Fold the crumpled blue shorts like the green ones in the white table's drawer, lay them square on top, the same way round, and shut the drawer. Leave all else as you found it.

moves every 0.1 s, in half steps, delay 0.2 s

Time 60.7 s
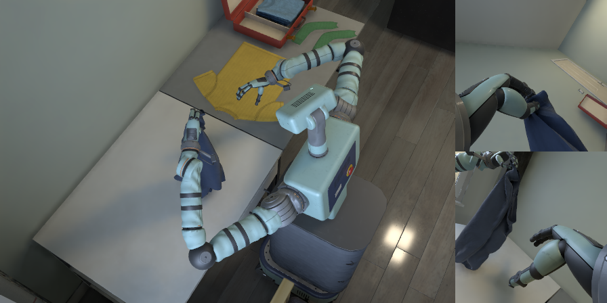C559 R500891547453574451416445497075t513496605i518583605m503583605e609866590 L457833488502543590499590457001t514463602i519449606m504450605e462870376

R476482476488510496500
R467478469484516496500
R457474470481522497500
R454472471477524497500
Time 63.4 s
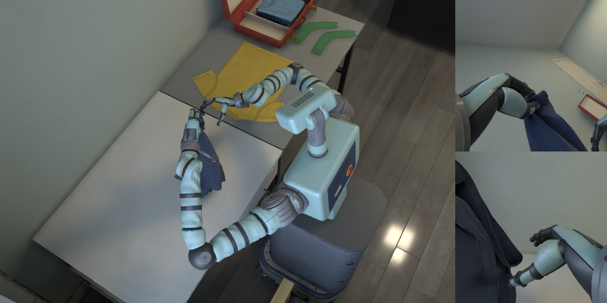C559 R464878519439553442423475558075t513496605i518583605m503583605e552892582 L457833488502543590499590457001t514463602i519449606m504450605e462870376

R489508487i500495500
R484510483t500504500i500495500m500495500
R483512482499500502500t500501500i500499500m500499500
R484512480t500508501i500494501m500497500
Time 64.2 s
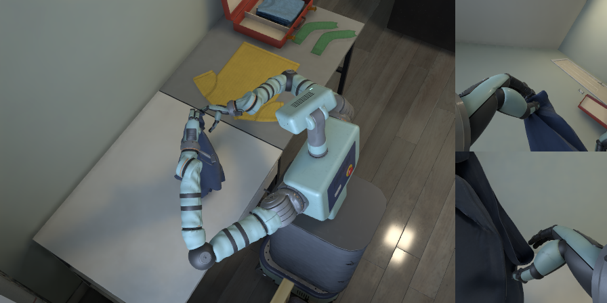C559 R457883513438553442423475558058t513504605i518574606m504576605e546897577 L456833488502543590499590457001t514463602i519449606m504450605e462870376

R498500495i500504500m500501500
Rt500494499i500505500
hold
hold
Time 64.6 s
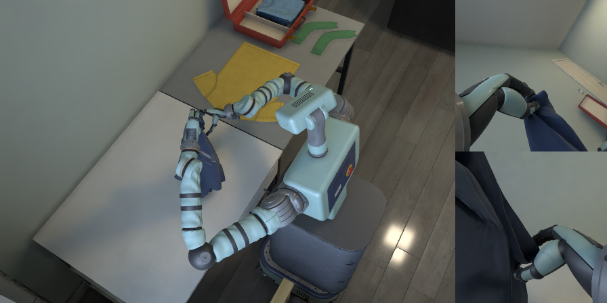C559 R455885511438553442423475558058t513504605i518575606m504575605e544899574 L456833488502543590499590457001t514463602i519449606m504450605e462870376

Rt500504500i500495500m500495500
Rt500506500i500490500
Rt500506500i500496500m500495500
Rt500505500i500496500m500495500
Rt500505500i500497500m500495500
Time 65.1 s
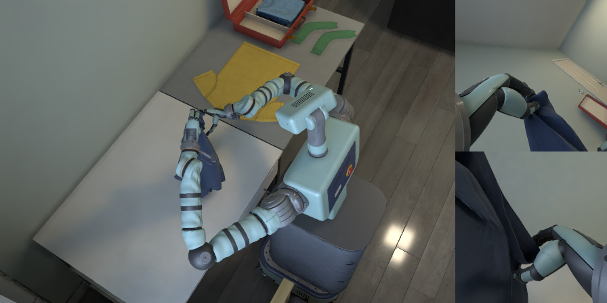C559 R455885511438553442423475558052t513506604i518570606m504572605e544899574 L456833488502543590499590457001t514463602i519449606m504450605e462870376

Rm500499500
Rt500513498i500491498m500496499
Rt500502500i500498500m500499500
Rt500509499i500493499m500495499
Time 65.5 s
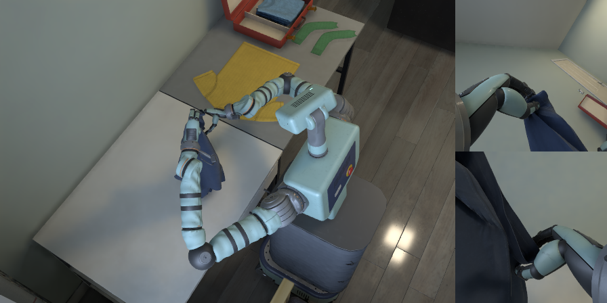C559 R455885511438553442423475558041t513513604i518565606m504567605e544899574 L456833488502543590499590457001t514463602i519449606m504450605e462870376

Rt500499501i500500501m500498501
Rt500502500i500496500m500496500
Rt500502500i500496500m500496500
Rt500503500i500496500m500495500
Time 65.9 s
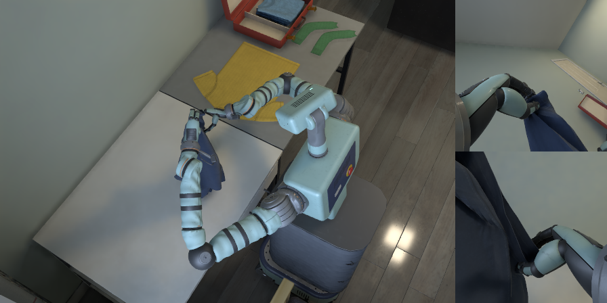C559 R455885511438553442423475558030t513519604i518560605m504563605e544899574 L456833488502543590499590457001t514463602i519449606m504450605e462870376

Rt500503500m500495500
Rt500503500i500497500m500499500
Rt501516496i500489497m500495498
Rt502526491i499482494m500492497
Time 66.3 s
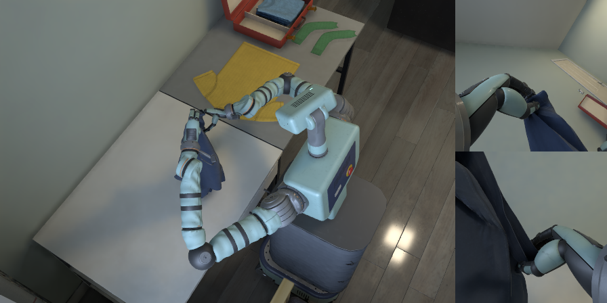C559 R455885511438553442423475558022t513522604i518556605m504557605e544899574 L456833488502543590499590457001t514463602i519449606m504450605e462870376

Rt502519493i499487495
Rt502519491i499487494m500492498
Rt503520489i500484493m500493498
Rt503521489
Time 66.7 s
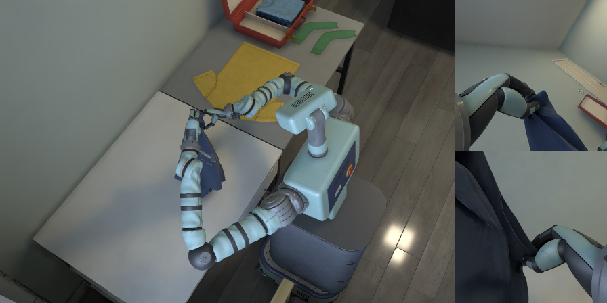C559 R455885511438553442423475558002t513534601i517547603m504550602e544899574 L456833488502543590499590457001t514463602i519449606m504450605e462870376

Rt504522489i502482493m500495499 Lm500510495
Rt505522488i503482492m500494498
Rt504524488i502481492m501493498
Rt504524487i500480491
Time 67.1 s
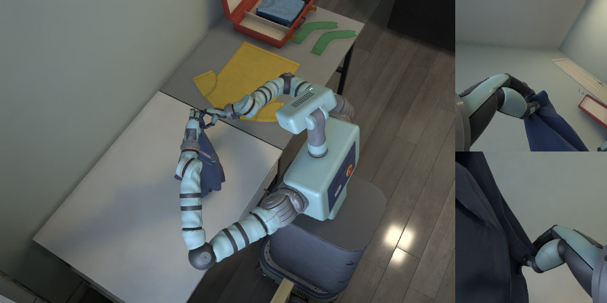C559 R455885511438553442423475558000t513535602i516547604m503547603e544899574 L456833488502543590499590457001t514463602i519449606m503450605e462870376

Rt504525487 Lt503475486
Rt504526486i500479490m500492497
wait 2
Rt504528485i499479489m500492496
hold
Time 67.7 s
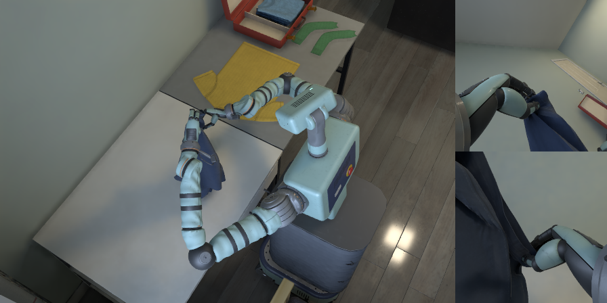C559 R455885511438553442423475558000t513534603i517546605m504546604e544899574 L456833488502543590499590457001t514463602i519449606m503450605e462870376

hold
R506492506504500502500i499478489 L501494498
R508486511510502503500 L497492496
R510476515515502506500 L495490493500498500500
R514470516518502505500m500491496e508468515 L491486491499496502500
R516466517520502506500 L491486491499496502500
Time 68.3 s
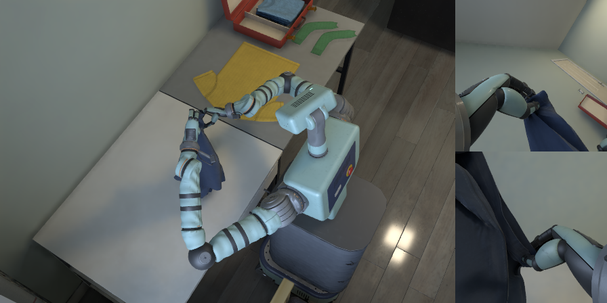C559 R455883512437555445424471558000t513534603i517546605m504546604e544896576 L456832487502543590500590457001t514463602i519449606m503450605e462871376

R517464518521502507500 L492486489500496500500
R516462520521502507500t504529484 L490488490500496500500
R515458519520502509500i499477488 L489486492499496502500
R516458520520502509500 L490486490499496502500
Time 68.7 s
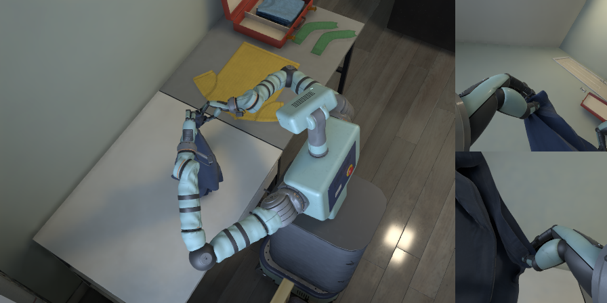C559 R458876516434559454426458553000t514534603i517546605m503544604e546889579 L453830485500543590501590457001t514463602i519449606m503450605e463870375

R519454519520502506500 L492486489500496500500
R522452518520504506500 L491486491498496499500
R520450518521504507500 L491486491497496501500
R518448514521502507500e510458512 L491488491499496502500
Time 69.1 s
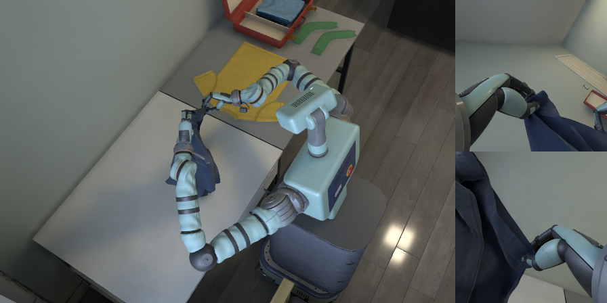C559 R461867521430562465430447547000t514534603i517546605m503544604e548881582 L449828483497544590502590456001t514463602i519449606m503450605e463869374

R517448511519502508500e509456509 L491488491
R515448510519502508500t503529484 L490488490500496500500
R514446508520502506500 L491486491
R513444505520502506500m501492496 L494486490499496502500
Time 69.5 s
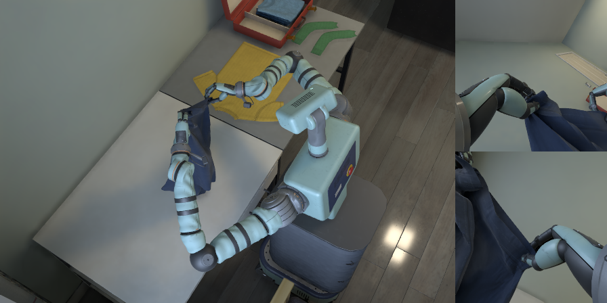C559 R464857525426563476434436540000t514534603i517546606m503544604e550872584 L447826481495544589503590456001t514463602i519449606m503450605e464868373

R512446502517502507500 L491488491
R512446502517502507500 L491488491498496499500
R511446501519502508500 L491488491498496499500
R511444497519502508500 L491488491499496502500
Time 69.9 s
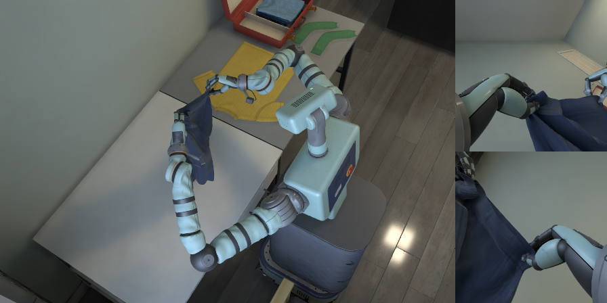C559 R466845526423562486437428531000t514534603i517547606m504544604e550864583 L444824479493545589504589455001t514463602i519449606m503450605e464867373

R510444494520502506500 L490488490499496502500
R506444492521502507500 L490486488
R505446491520502509500 L492486489500496500500
R504448488520502509500 L490488490
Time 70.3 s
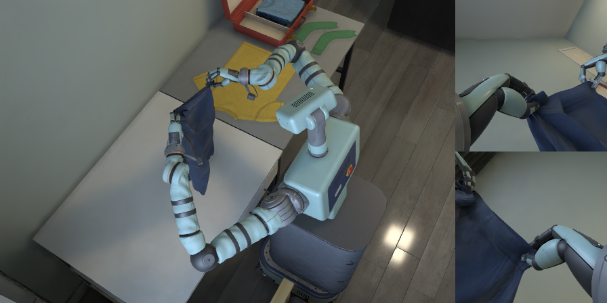C559 R467834525420559497441422520000t514534603i517547606m504544604e549856581 L441822477490546588505589454001t514463602i519449606m503450605e464867373

R502448488519502508500 L490488490499496502500
R501458489515502506500e492470485 L493488492499496502500
R502470492512502504500 L497490494m501511495
R505482496
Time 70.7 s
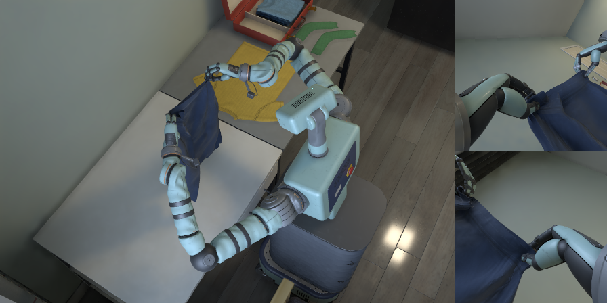C559 R466823523417555507446417509000t515535603i517547606m504544604e547849578 L438820475488546588506589454001t514463602i519449606m503450605e464866373

R505492498501500503500
hold
R505498503
hold
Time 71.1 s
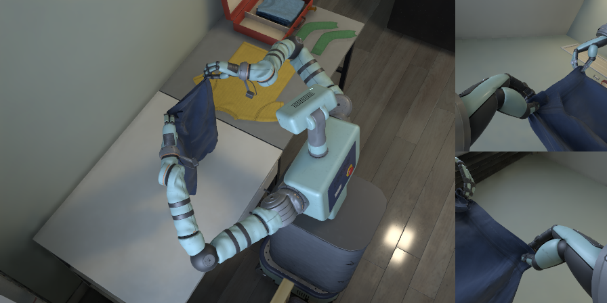C559 R466820522416553510447415506000t515535603i517547606m504544604e546847577 L437820474488546588506589454001t514463602i519449606m503450606e464866373

hold
hold
hold
hold
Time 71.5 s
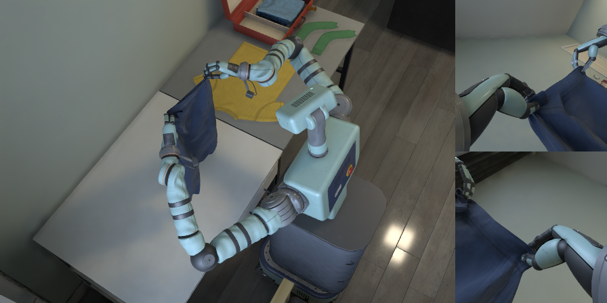C559 R466820522416553509447415506000t515535603i517547606m504544604e546847577 L437820474488546588506589454001t514463602i519449606m503450606e464866373

hold
hold
hold
hold
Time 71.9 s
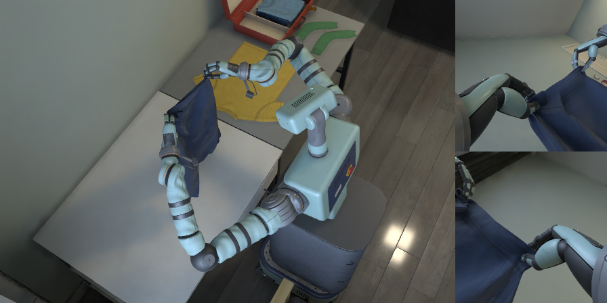C559 R466820522416553509447415506000t515535603i517547606m504544604e546847577 L437820474488546588506589454001t514463602i519449606m503450606e464866373

hold
hold
hold
hold
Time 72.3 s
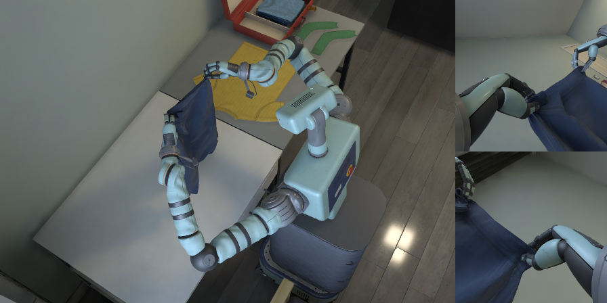C559 R466820522416553509447415506000t515535603i517547606m504544604e546847577 L437820474488546588506589454001t514463602i519449606m503450606e464866373

hold
hold
hold
hold
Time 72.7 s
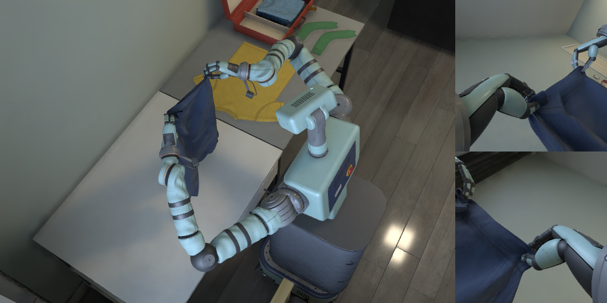C559 R466820522416553509447415506000t515535603i517547606m504544604e546847577 L437820474488546588506589454001t514463602i519449606m503450606e464866373

hold
hold
hold
hold
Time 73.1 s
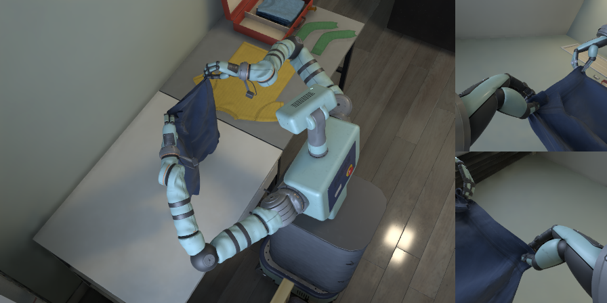C559 R466820522416553509447415506000t515535603i517547606m504544604e546847577 L437820474488546588506589454001t514463602i519449606m503450606e464866373

hold
hold
hold
hold
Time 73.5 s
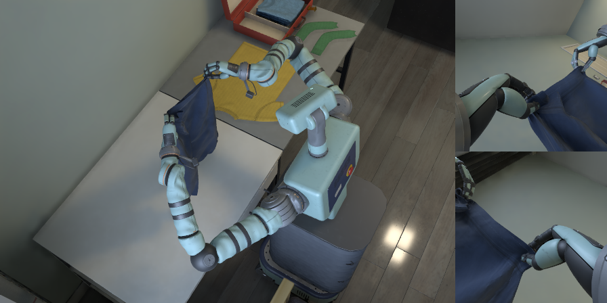C559 R466820522416553509447415506000t515535603i517547606m504544604e546847577 L437820474488546588506589454001t514463602i519449606m503450606e464866373

hold
hold
hold
hold
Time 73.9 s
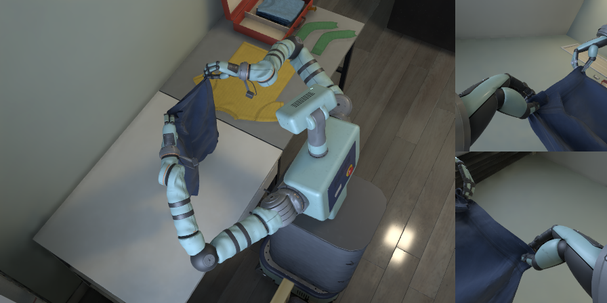C559 R466820522416553509447415506000t515535603i517547606m504544604e546847577 L437820474488546588506589454001t514463602i519449606m503450606e464866373

hold
hold
hold
hold
hold
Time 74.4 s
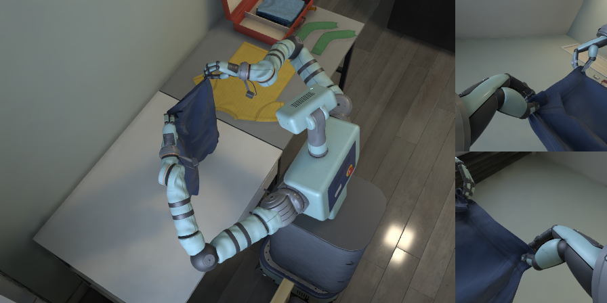C559 R466820522416553509447415506000t515535603i517547606m504544604e546847577 L437820474488546588506589454001t514463602i519449606m503450606e464866373

hold
hold
hold
hold
hold
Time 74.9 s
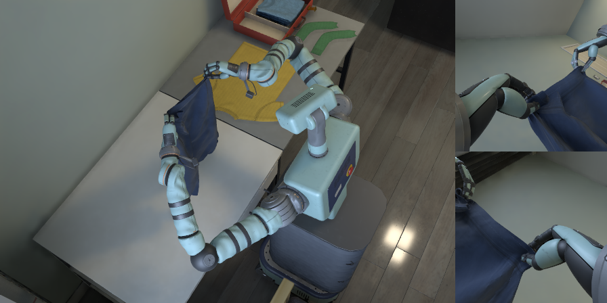C559 R466820522416553509447415506000t515535603i517547606m504544604e546847577 L437820474488546588506589454001t514463602i519449606m503450606e464866373

hold
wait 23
R505486498 L507502499496498500500
R510474494501498503500 L510508498494498499500
R515460490501496503500 L516514500490498497500
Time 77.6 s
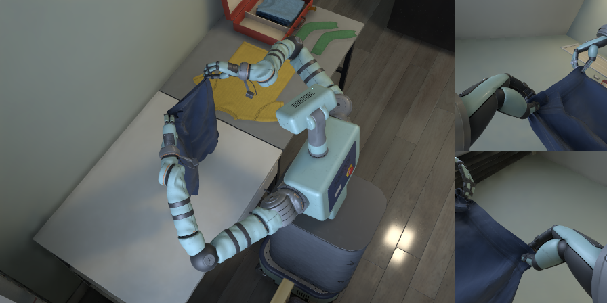C559 R466820522416553509447415506000t515535603i517547606m504544604e546847577 L437820474487547588506588454001t514463602i519449606m503450606e465865372

R516450488500496504500 L521520502488500498500
R516448488500496504500 L526524507485500499500
R516448488500496504500 L527528512483500498500
R516450488500494504500 L533528520485504499500e500486504
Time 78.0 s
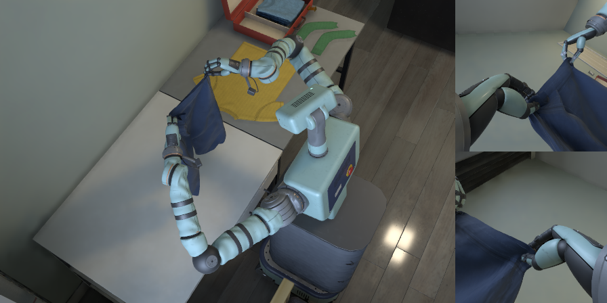C559 R468811520414551508449414505000t515535603i517547606m504544604e546842575 L440825475488554583508584447001t514464602i519449605m503450606e468862370

R516456491502494505500 L534526525487508500500t503474485e493494510
R515462492502496505500 L534524530488510498500e486498518
R513468493500496504500 L533522531488508498500e483498523
R509476496498496504500 L529518527491506500500e486500518
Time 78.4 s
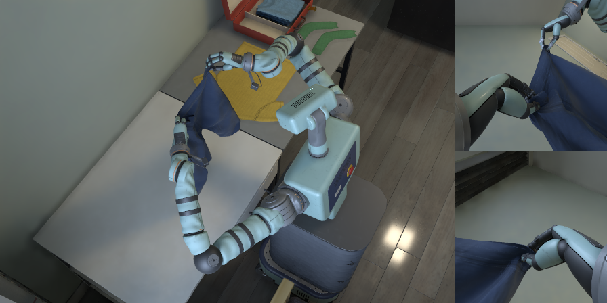C559 R470802517413549505452413502000t515534603i517547606m504544604e546838573 L447832479491563578507578438001t514464603i519449605m503450605e467859371

R508482498 L521510520494504499500
L513500509
hold
L505496498
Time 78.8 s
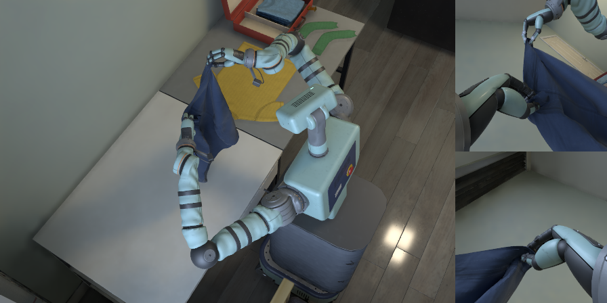C559 R471798516412547503453412502000t515534603i517547606m504544604e546837573 L451836484495567574505574433001t514464603i519450605m503450605e465859373

R504496500500498500500
hold
hold
hold
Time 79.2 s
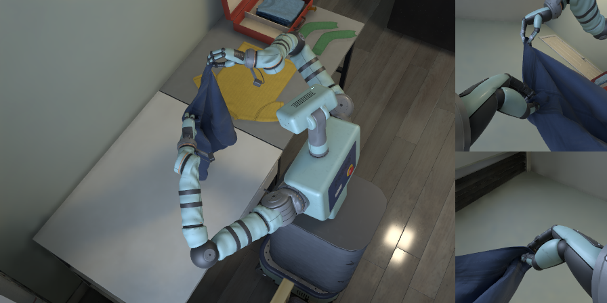C559 R471798516412547502453412501000t515534603i517547606m504544604e546837573 L452836484495567574505574433001t514464603i519450605m503450605e465859373

R504496500
hold
hold
hold
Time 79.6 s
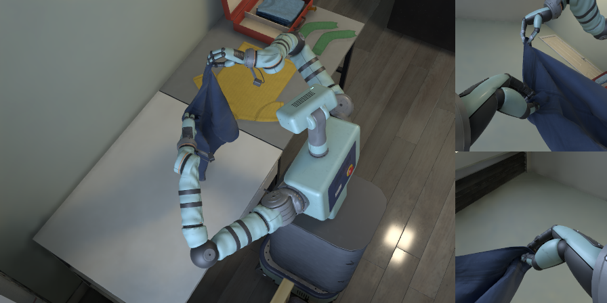C559 R471798516412547502453412501000t515534603i517547606m504544604e546837573 L452836484495567574505574433001t514464603i519450605m503450605e465859373

L504494500
hold
L504498500t503475486i498521490m501510495
Lt501489494i498510495m500502497
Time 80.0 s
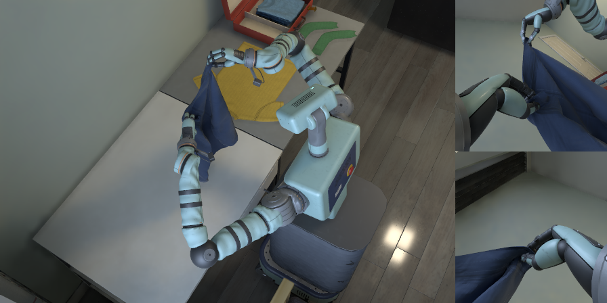C559 R471798516412547502453412501000t515535603i517547606m504544604e546837573 L452836484495567574505574433001t514464603i519450605m503450605e465858373

Lt499511501i499493499m500489499
Lt499524502i500484500m500484500
Lt500526502i501482501m500483501
Lm500491501
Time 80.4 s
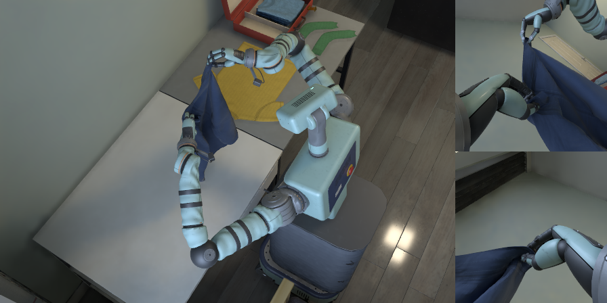C559 R471798516412547502453412501000t515535603i517547606m504544604e546837573 L452836484495567574505574433005t513466602i517449604m504447604e465859373

Lt500507500i500496500m500497500
Lt500501500
Lt500499500i500501500
hold
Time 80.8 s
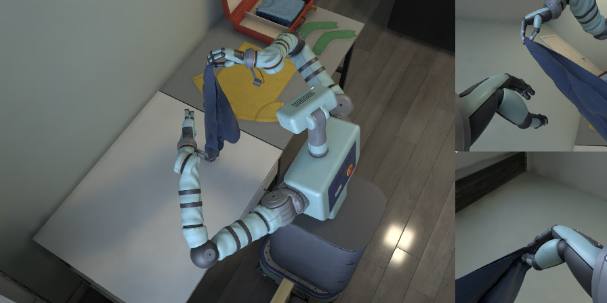C559 R471798516412547502453412501000t515534603i517547606m504544604e546837573 L452836484495567574505574433046t513490605i518432605m504432605e465859373

hold
hold
hold
hold
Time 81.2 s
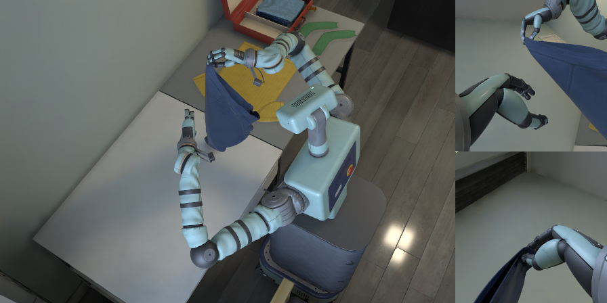C559 R471798516412547502453412501000t515534603i517547606m504544604e546837573 L452836484495567574505574433044t513489605i518432605m504432605e465859373

hold
hold
hold
L500496487499502502500t500503500i500497500m500497500
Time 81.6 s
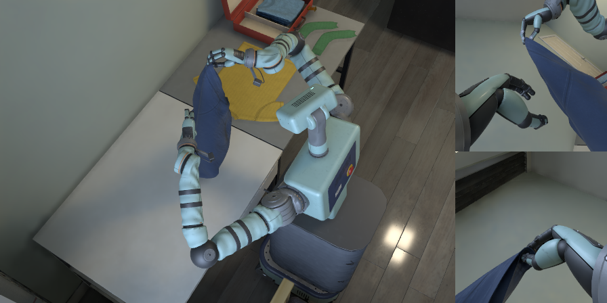C559 R471798516412547502453412501000t515534603i517547606m504544604e546837573 L452836484495567574505574433044t513489605i518432605m504432605e465859373

L495494468497502501500t500508500i500491500m500491500
L491494450496500500500t500512500i500487500m500487500
L488494437496500500500t500510500m500490500
L484494437496500495500e519520474
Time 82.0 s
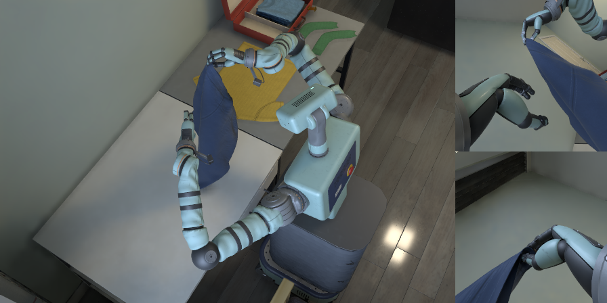C559 R471798516412547502453412501000t515534603i517547606m504544604e546837573 L450836479495568573505573432055t513494605i518426606m504427605e469859369

L481498442498498490500e506538485
L476508451500494482500e505540487
L477516458504490475500e510536481
L479526464506488472500
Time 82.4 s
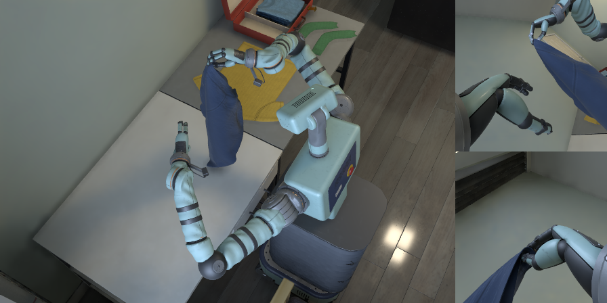C559 R471798516412547502453412501000t515534603i517547606m504544604e546837573 L446835466498569572509572431070t513502605i518419605m503419605e472865364

L482536466506488472500
L485546469506488472500
L486552472506488472500
L489560478505488473500
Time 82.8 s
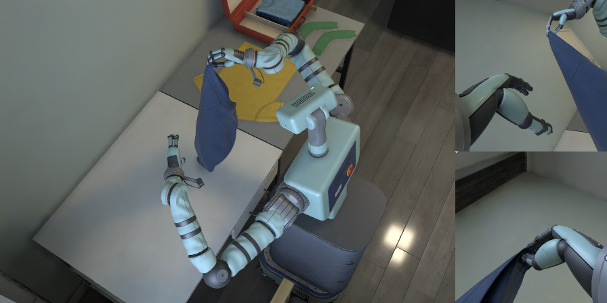C559 R471798516412547502453412501000t515534603i517547606m504544604e546837573 L441843458506565575531571436071t513502605i518419605m503419605e476874359

L493564483504490475500
L497552489504492480500
L498536495503494486500
L503516499
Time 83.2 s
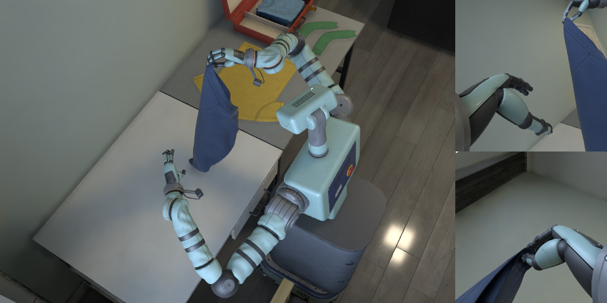C559 R471798516412547502453412501000t515534603i517547606m504544604e546837573 L438856453513560579550565443071t513502605i518419605m503419605e482885355

L504502500501500498500
hold
hold
hold
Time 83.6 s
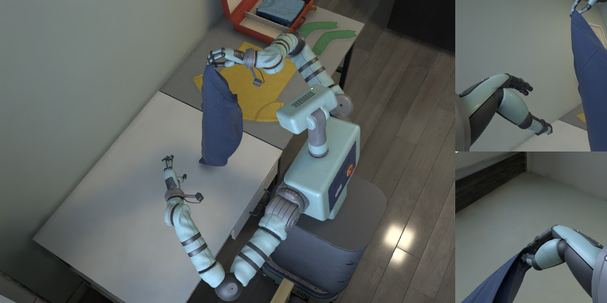C559 R471798516412547502453412501000t515534603i517547606m504544604e546837573 L438860453514558580554564445071t513502605i518419605m503419605e483886355

hold
hold
hold
hold
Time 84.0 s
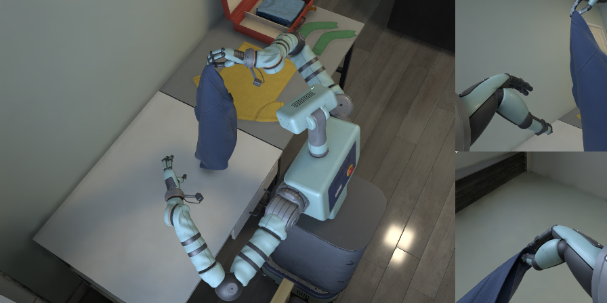C559 R471798516412547502453412501000t515534603i517547606m504544604e546837573 L438860453514558580554564445071t513502605i518419605m503419605e483886355

hold
hold
hold
hold
